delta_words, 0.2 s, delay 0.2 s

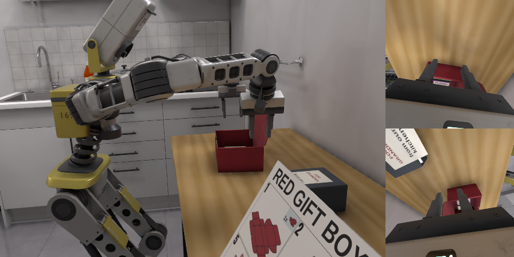R 182 256 872, 3 96 29, -100 2 3, 36. L 155 297 1299, 2 100 -9, 100 -3 -5, 57. Base. Camera 428, -1 26 97, 100 4 0

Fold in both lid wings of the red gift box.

R right 26 up 3 away 21 tipaway 7 tipright 1 L right 55 up 34 away 18 tipnear 17 close 21
